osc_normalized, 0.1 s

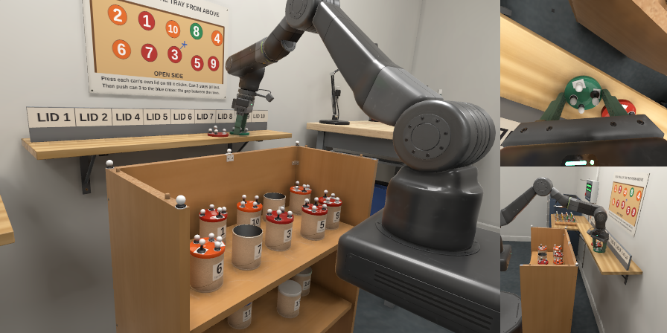R 748 -194 276, 15 9 -98, -53 85 0, 71. Base. Camera -37 589 390, 66 -72 -22, -73 -68 4

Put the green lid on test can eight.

[-0.078, 0.016, 0.036, 0.000, 0.000, 0.000, -0.22, 0.000, 0.000, 0.000]
